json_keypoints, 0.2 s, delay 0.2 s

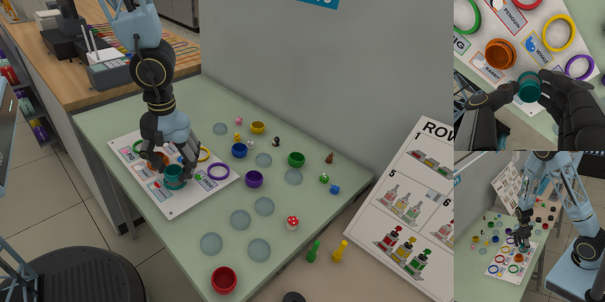R 491 -55 56, 3 -2 -100, 87 -49 3, 40, tips 0 -31 175, 30 25 176, 0 32 178, -30 28 178. Base. Camera 381 -567 548, 35 67 -65, 90 -44 2
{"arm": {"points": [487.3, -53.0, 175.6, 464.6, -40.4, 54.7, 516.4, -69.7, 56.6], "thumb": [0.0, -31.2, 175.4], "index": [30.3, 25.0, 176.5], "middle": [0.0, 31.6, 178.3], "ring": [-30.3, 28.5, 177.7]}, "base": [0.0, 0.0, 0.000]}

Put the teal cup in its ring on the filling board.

{"arm": {"points": [489.3, -52.0, 158.2, 473.3, -43.2, 37.6, 511.8, -65.0, 39.0], "thumb": [0.0, -23.2, 173.3], "index": [30.3, 24.9, 176.6], "middle": [0.0, 21.9, 176.3], "ring": [-30.3, 25.4, 177.2]}, "base": [0.1, 0.0, 0.000]}
